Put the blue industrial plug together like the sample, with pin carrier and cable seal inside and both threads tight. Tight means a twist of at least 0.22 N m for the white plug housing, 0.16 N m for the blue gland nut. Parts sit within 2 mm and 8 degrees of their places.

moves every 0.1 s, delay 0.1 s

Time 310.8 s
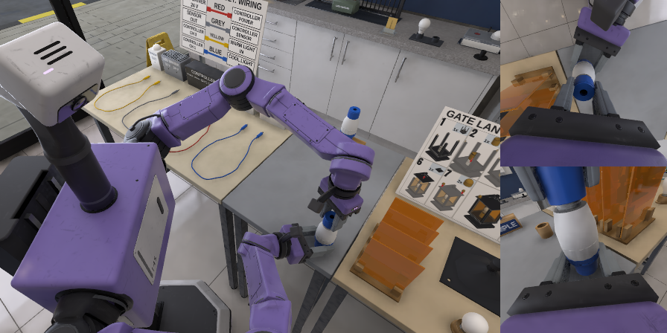C547 R553685356593526526527500404052e504627270 L550661355500600500473500596036e493601416

L500501500500543500500
L500501500500526500500
hold
hold
hold
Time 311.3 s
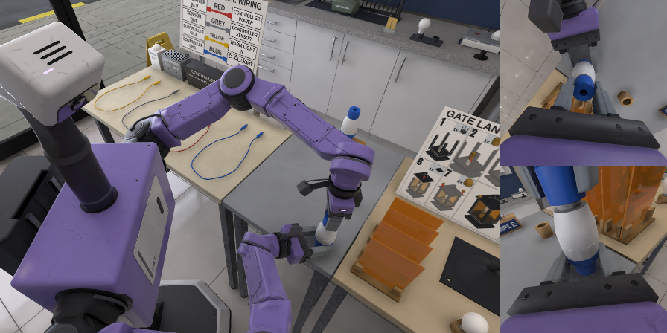C547 R553685356593526526527500404052e504627270 L550661355500600500513500599036e493601416

hold
L499501500500498500514
L499501500500495500512
L500500500500486500500
L500499500500474500500
L500499500500457500500
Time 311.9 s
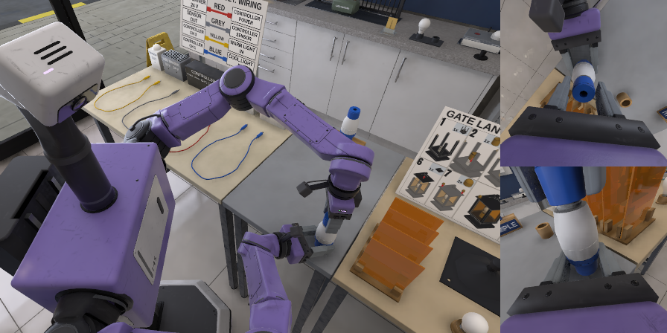C547 R553685356593526526527500404052e504627270 L550661355500600500503500600048e493601416

L500500500500444500500
L500500500500435500500
L500500500500432500500
L500499500500432500500
L500499500500432500500
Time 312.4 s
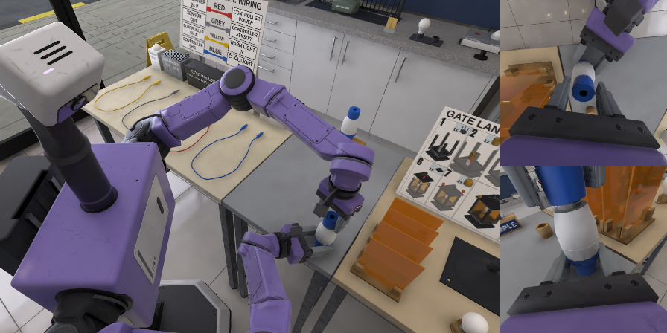C547 R553685356593526526527500404052e504627270 L550661355500600500426500567048e493602416

L500500500500432500500
L499500500500431500500
L499500500500431500500
L499500500501431500500
L500500500501432500500
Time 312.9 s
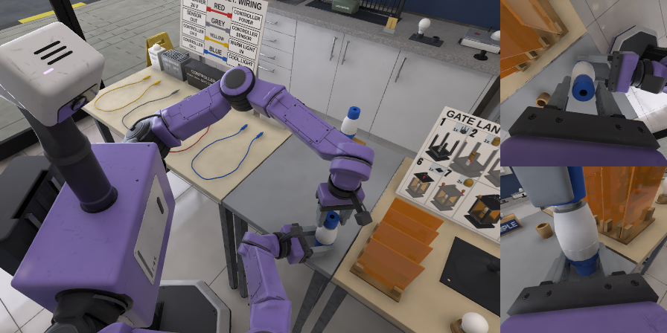C547 R553685356593526526527500404052e504627270 L550661355500600500404500470048e493602416

L500500500500432500500
L500500500500432500500
L499500500500431500500
L499500500500431500500
L500500499500431500500
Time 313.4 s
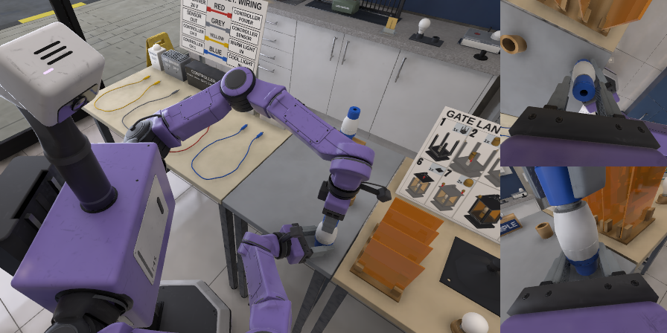C547 R553685356593526526527500404052e504627270 L550661355500600500466500406048e493603416

L500500500500432500500
L500499500501432500500
L500499500501432500500
L500499500500431500500
L499500500500431500500e499498500
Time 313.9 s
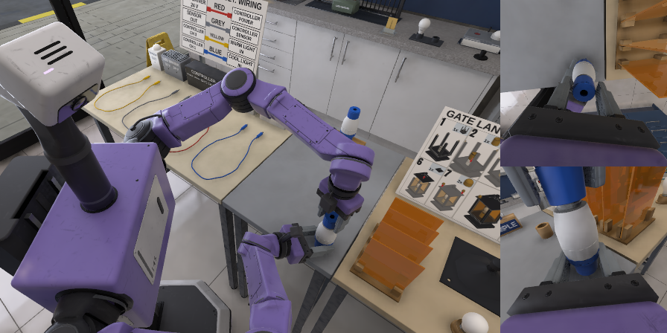C547 R553685356593526526527500404052e504627270 L550661355500600500571500430048e493604417

L499500500500431500500
L500500500500432500500
L500500500500432500500
L500500500500432500500
L500500500500433500500
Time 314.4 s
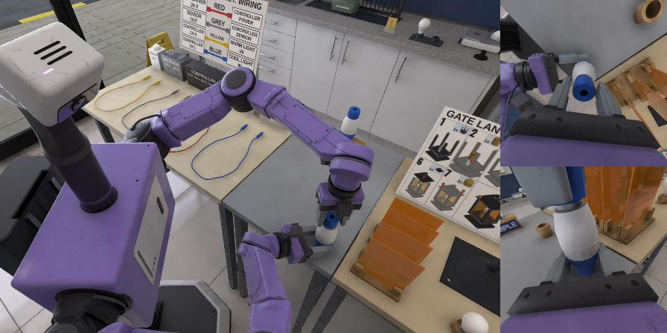C547 R553685356593526526527500404052e504627270 L550661355500600500597500525048e493603417

L499500500500443500500
L499499500500456500500
L499499500500474500500
hold
L500500500500496500500
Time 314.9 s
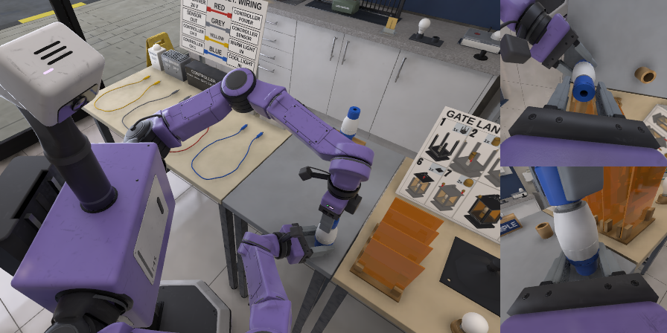C547 R553685356593526526527500404052e504627270 L550661355500600500558500582048e493604417

hold
hold
L500500500500502500482
L500500500500505500500
L500500500500514500500
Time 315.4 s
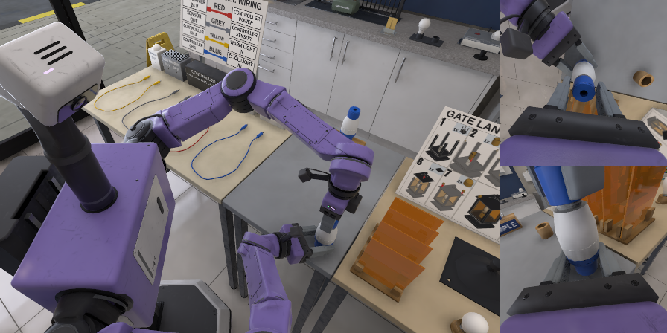C547 R553685356593526526527500404052e504627270 L550661355500600500556500583043e493604417

L500500500500526500500
L500500500500542500500
L499500500500556500500
L499500500500564500490
L499500500500567500500
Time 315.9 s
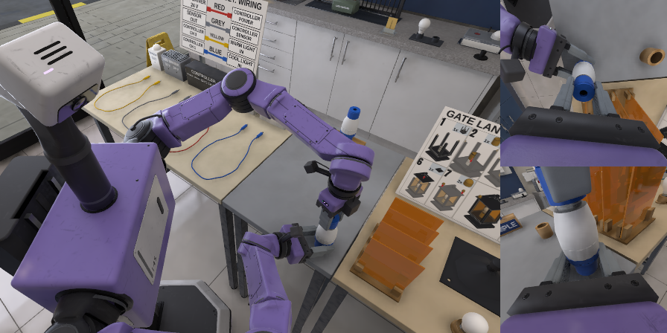C547 R553685356593526526527500404052e504627270 L550661355500600500591500541037e493603417

L500500500500568500500
R500500500 L500500499500568500500
L500500499500568500500
L499500499500568500500
L499500500500569500500
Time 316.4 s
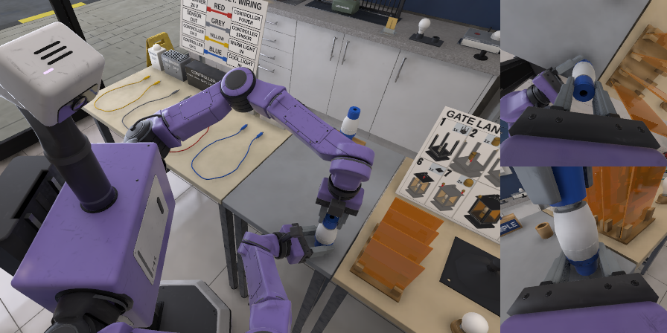C547 R553685356593526526527501404052e504627270 L550661355500600500588500453036e493603416

L499500500500569500500
L499500500500568500500
L500500500500568500500
L500500500500568500500
L500500500500568501500
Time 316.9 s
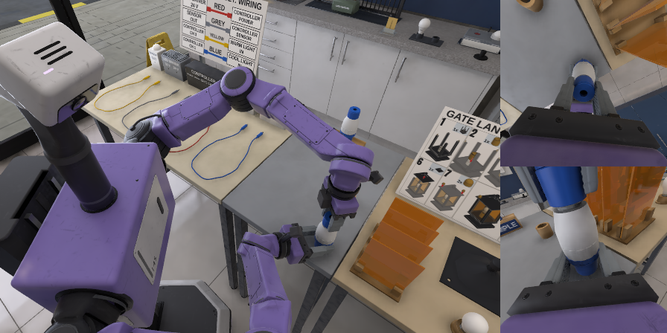C547 R553685356593526526527500404052e504627270 L550662355500600500505500400036e493602416

L499500500500568500500
L499500500500568500500
L499500500500568500500
L500500500500568501500
L500500500500568501500
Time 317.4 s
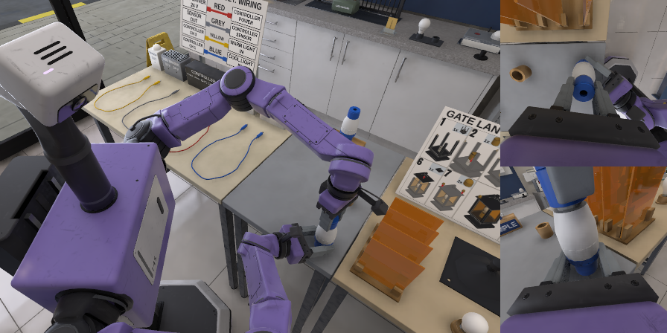C547 R553685356593526526527500404052e504627270 L550662355501600500412500453036e493602416

L500500500500568501500
L499500500500568500500
L499500500500568500500
L500500500500568500500
L500500500500568501500
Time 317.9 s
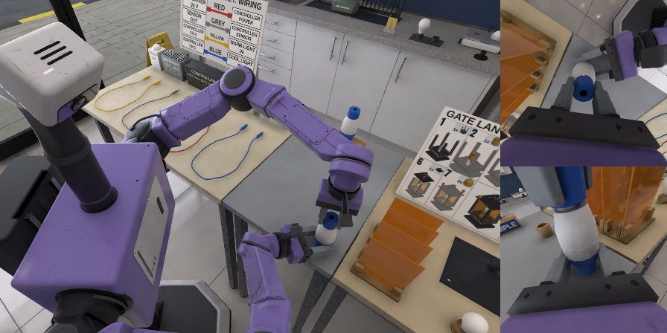C547 R553685356593526526527500404052e504627270 L550662355500600500409500542036e493602416

L500500500500569501500
L500500500500567500500
L499500500500557500500
L499500500500544500500
L500500500500526500500
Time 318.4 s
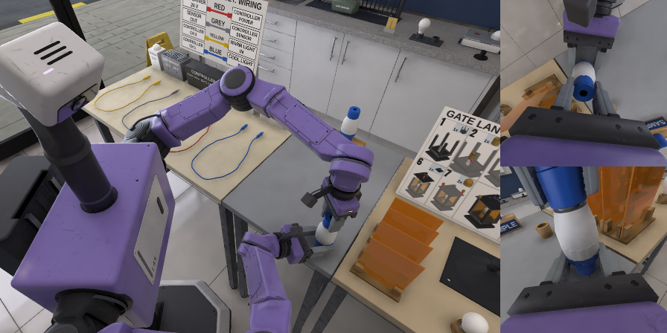C547 R553685356593526526527500404052e504627270 L550662355500600500492500600036e493602416

hold
hold
hold
hold
L500499500500499500514
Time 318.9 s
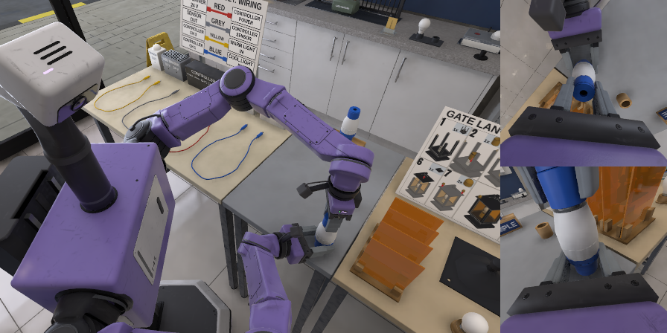C547 R553685356593526526527501404052e504627270 L550662355500600500508500600036e493602416

L500499500500496500512
L499500500500486500500
L499500500500474500500
L499500500500458500500
L500500500500445500500
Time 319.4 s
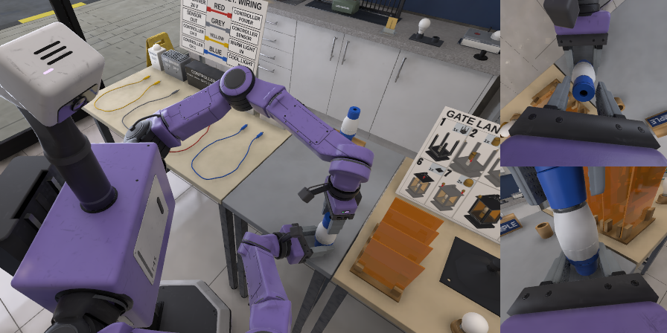C547 R553685356593526526527500404052e504627270 L550662355500600500481500598048e493602416

L500500500500436500500
L500500500500433500500
L500499500500432500500
L500499500500432500500
L500500500500432500500
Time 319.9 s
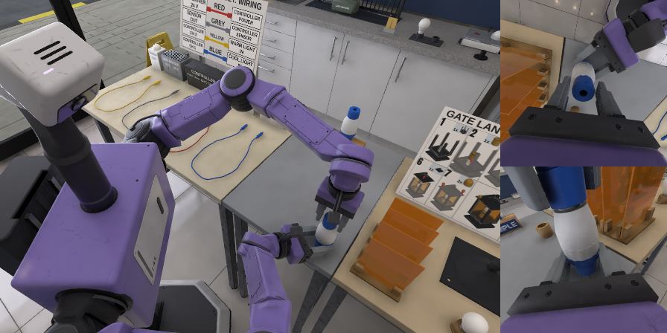C547 R553685356593526526527500404052e504627270 L550662355500600500408500538048e493602416

L500500500500432500500
L500500500500432500500
L500500500500432500500
L499500500500432500500
L499500500500433500500
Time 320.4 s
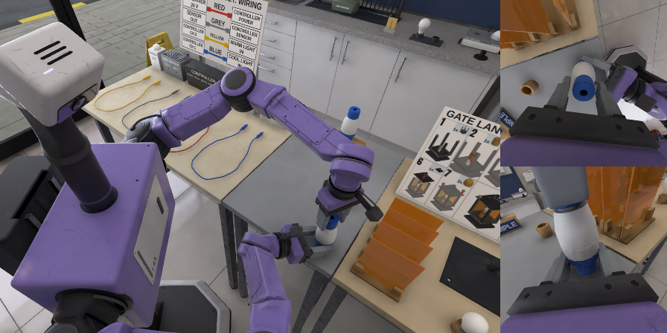C547 R553685356593526526527500404052e504627270 L550662355500600500414500450048e493603416

L499500500501433500500
L500500500501432500500
L500500500500432500500
L500500500500432500500
L500500500500432500500
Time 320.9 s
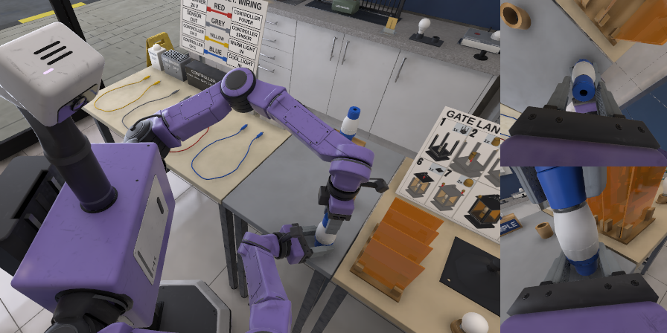C547 R553685356593526526527500404052e504627270 L550662355500600500498500400048e493603416

L500499500500432500500
L500499500500432500500e499498500
L499500500501432500500
L499500500501432500500
L500500500501432500500
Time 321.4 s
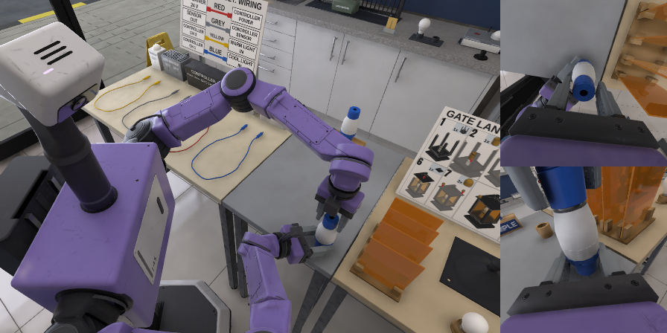C547 R553685356593526526527500404052e504627270 L550662355500600500584500446048e493603417

L500500500500433500500
L500500500500433500500
L500500500500432500500
L500499500500434500500
L500500500500443500500
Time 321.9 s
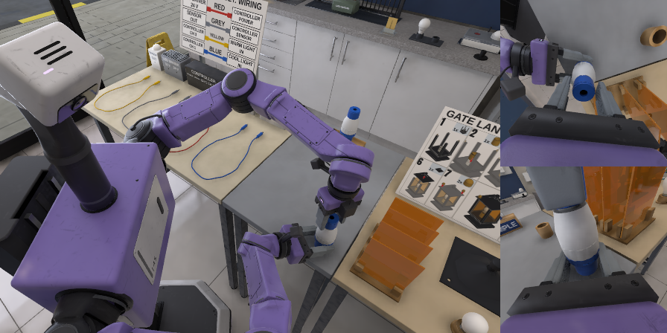C547 R553685356593526526527500404052e504627270 L550662355500600500585500552048e494604417

L500500500500456500500
L499500500500474500500
L499500500500488500500
hold
hold
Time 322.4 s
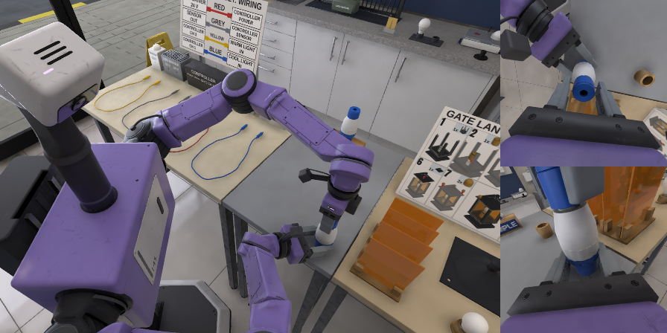C547 R553685356593526526527500404052e504627270 L550662355500600500557500582048e494604417

hold
L500500500500502500482
L500499500500505500500
L500500500500514500500
L500500500500525500500
L500500500500542500500
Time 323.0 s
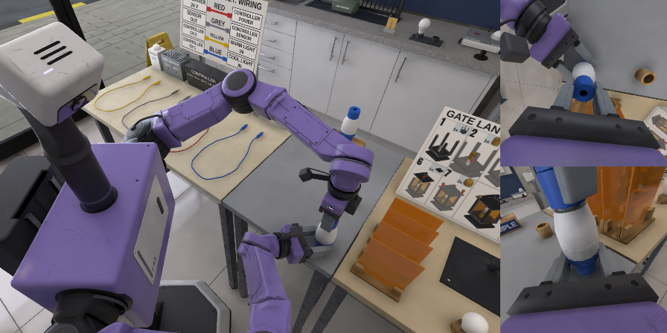C547 R553685356593526526527500404052e504627270 L550662355500600500565500576036e494604417

L500500500500556500490
L500500500500564500500
L500500499500567500500
L500500499500568500500
L499500499500568500500
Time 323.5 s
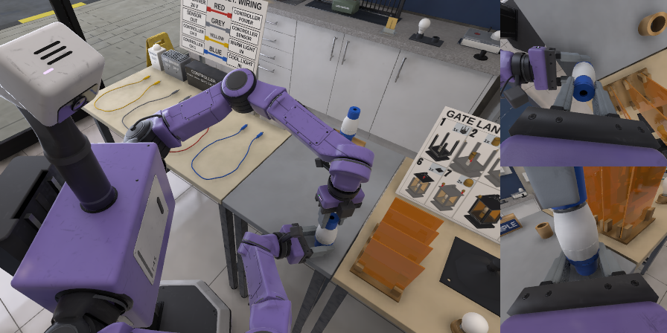C547 R553685356593526526527500404052e504627270 L550662355500600500599500511036e494604417

L499500500499568500500
L499500500499568500500
L499500500499568501500
L499500500500568500500
L500500499500568500500
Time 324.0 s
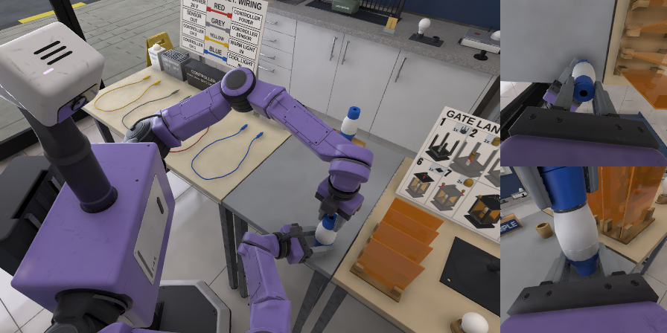C547 R553685356593526526527500404052e504627270 L550662355500600500561500421036e493603417

L500500499500568500500
L500500500500568501500
L499500500500568501500
L499500500500568500500
L499500500500568500500
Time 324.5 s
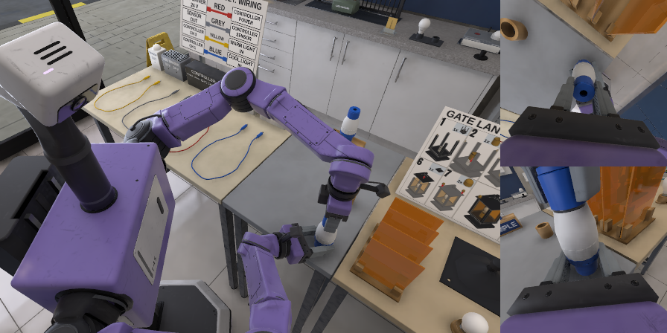C547 R553685356593526526527500404052e504627270 L550662355500600500454500411036e493603416

L499500500500568501500
L500500500500568501500
L500500500500568501500
L500500500500568500500
L499500500500568500500
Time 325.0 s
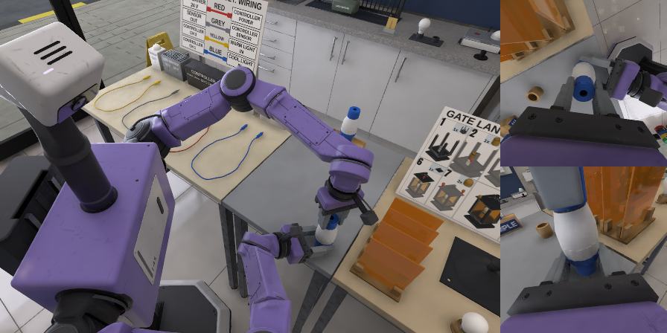C547 R553685356593526526527500404052e504627270 L550663355500600500402500483036e493602416

L499500500500568500500
L499500501500568500500
L500500501500568501500
L500500500500568501500
L500500500500566500500
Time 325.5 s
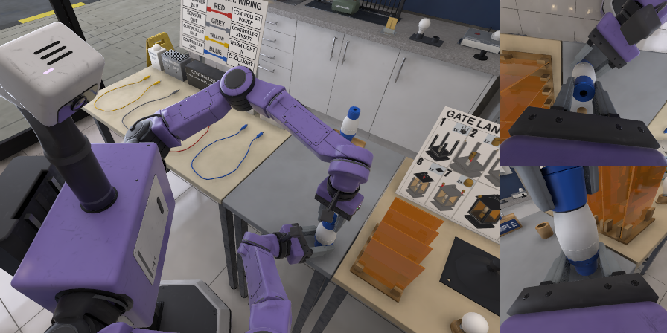C547 R553685356593526526527500404052e504627270 L550663355500600500434500575036e493602416

L500500500500556500500
L500500500500544500500
L500500500500526500500
hold
hold
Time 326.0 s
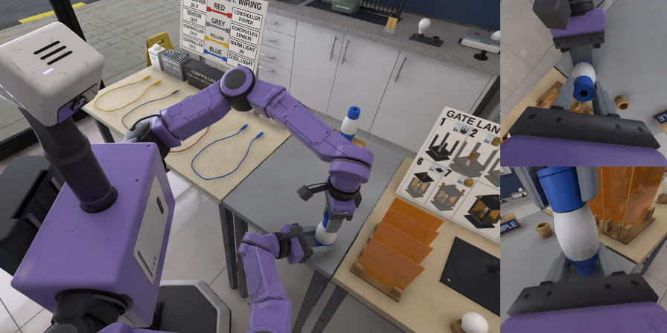C547 R553685356593526526527500404052e504627270 L550663355500600500507500600036e493602416

hold
hold
L500500500500499500514
L500500500500496500512
L500500500500487500500
L499499500500476500500
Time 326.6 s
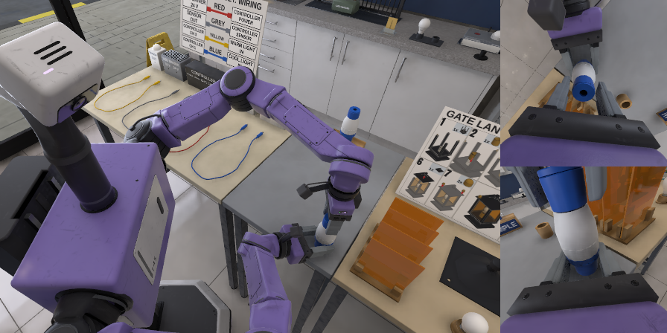C547 R553685356593526526527500404052e504627270 L550663355500600500506500600048e493602416

L499499500500461500500
L499499500500448500500
L500500500500440500500
L500500500500437500500
L500500500500436500500
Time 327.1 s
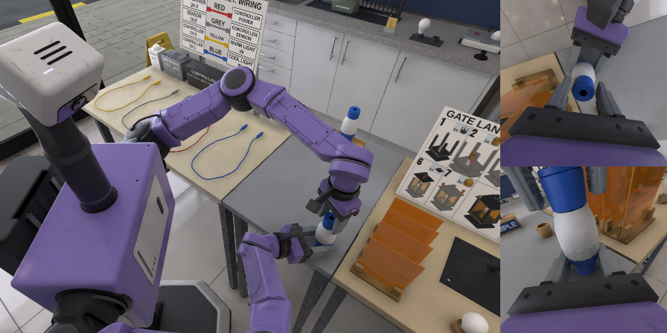C547 R553685356593526526527500404052e504627270 L550663355500600500442500582048e493602416

L500500500500436500500
L500500500500436500500
L500500500500436500500
L500500500500436500500
L500500500500436500500
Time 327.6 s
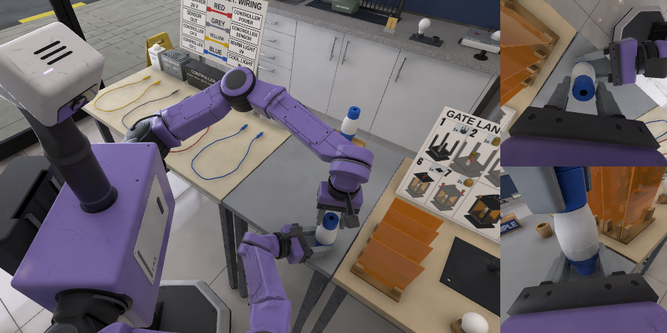C547 R553685356593526526527500404052e504627270 L550663355500600500400500499048e493603416

L499500500500437500500
L499500500500437500500
L499500500500437500500
L500500500500438500500
L500499500501447500500
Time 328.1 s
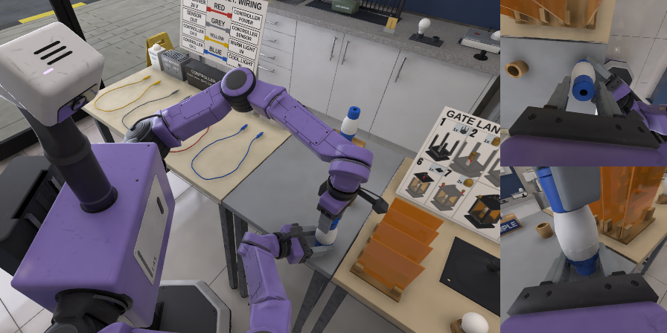C547 R553685356593526526527500404052e504627270 L550663355500600500443500418048e493603417

L500499500501459500500
L500499499500475500500
hold
L500500500
hold
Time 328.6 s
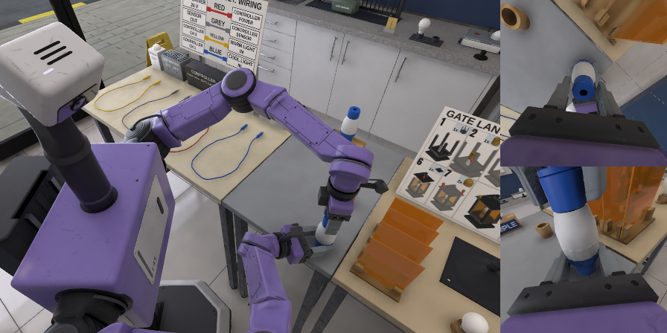C547 R553685356593526526527500404052e504627270 L550663355500600500487500401048e493604417

hold
L500500500500501500482
L500500500500504500500
L500500500500513500500
L499500500500524500500
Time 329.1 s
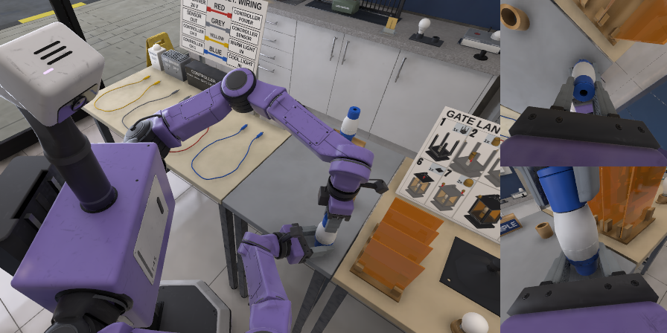C547 R553685356593526526527500404052e504627270 L550663355500600500485500401036e493604417

L499500500500539500500
L499500500500551500490
L500500500500559500500
L500500500500562500500
L500500500500562500500
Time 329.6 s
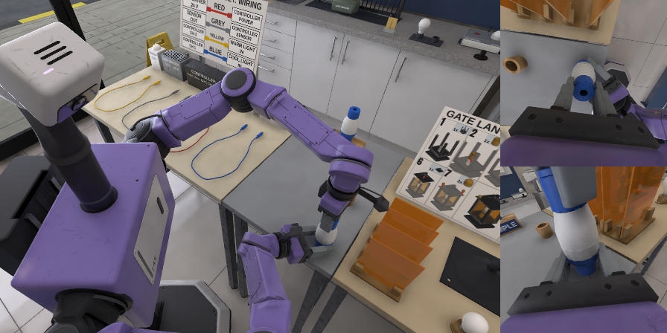C547 R553685356593526526527500404052e504627270 L550663355500600500421500439036e493603416

L500500500500562500500
L500500500500563500500
L499500500500563500500
L499500500500563500500
L499500500500563500500
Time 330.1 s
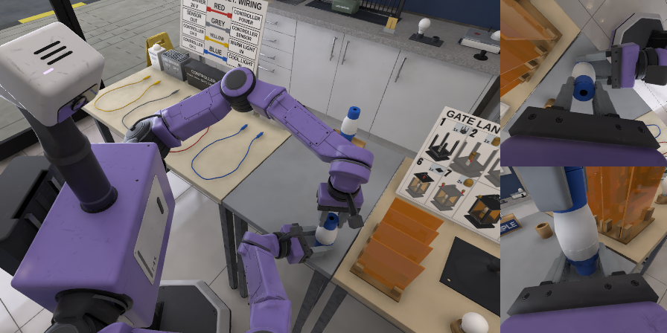C547 R553685355593526526527500404052e504627270 L550663355500600500402500518036e493603416

L499500500500564500500
L499500500500563501500
L500500500500554501500
L500500500500542501500
L499500500500526500500
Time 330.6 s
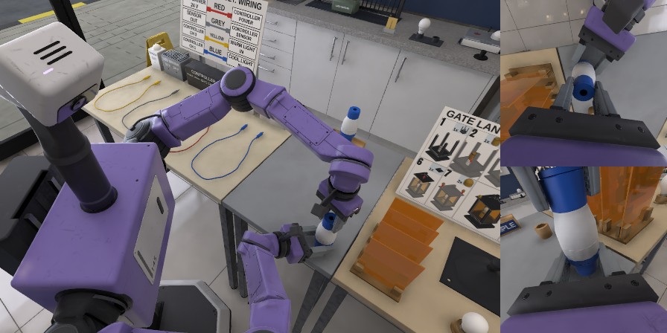C547 R553685355593526525526500403052e504627270 L550663355500600500455500589038e493603416

hold
hold
L500500500
hold
L500500500500503500500
L500500500500512500500
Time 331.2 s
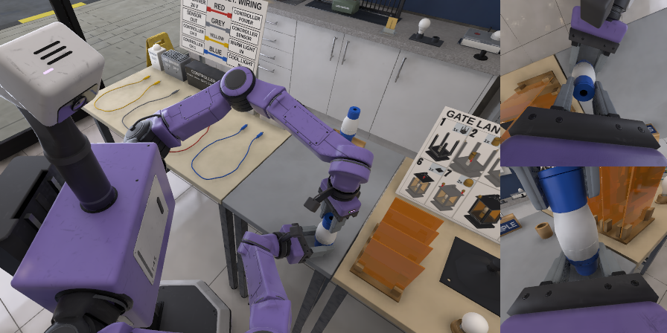C547 R553685356593526526527500404052e504627270 L550663355500600500465500594036e493602416

L500500500500522500500
L500500500500530500500
L499500500500532500500
L499500500500525500490
L499500500501514500490
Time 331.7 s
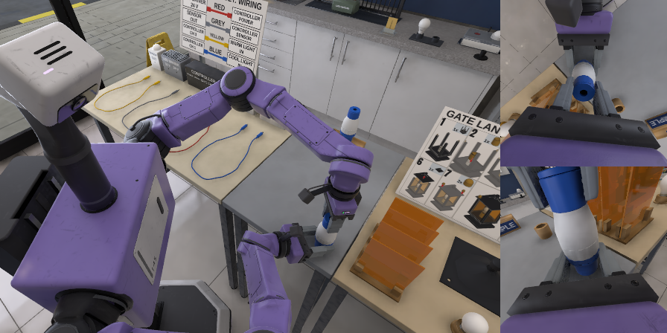C547 R553685355593526525526500403052e504627270 L550663355500600500497500600038e493602416

L500500500501505500490
hold
L500500500500501500500
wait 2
R499499501500499500522 L500500500500501500525
hold
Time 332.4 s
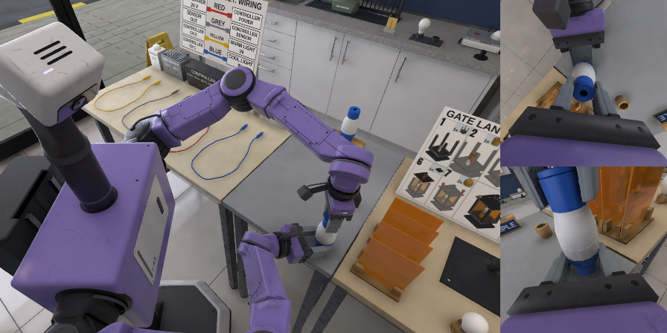C547 R553685355593526525526500404053e504627270 L550663355500600500504500600037e493602416

hold
R500500500500499500500
R497499498 L500496500
R490497497 L500489500
R481495494 L499479500500500499500
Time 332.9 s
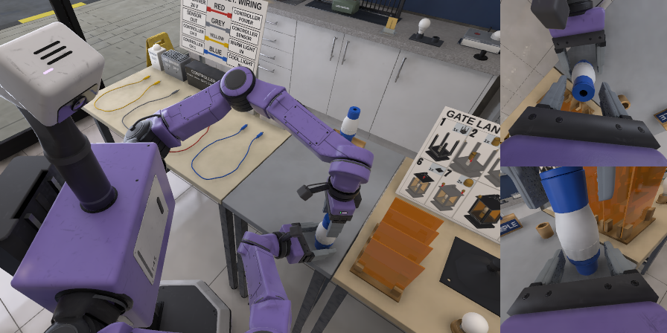C547 R553685356593526527527501404074e504626270 L550663355500600500505500600062e493602416

R471492492 L498468500499500498500
R464490489e498501489 L496464501498500494500
R461489489e499503488 L494465502496500488500e483483522
R462490490e499505489 L491472504494500483500e480486532
R466491491e499506493 L491477504493500481500
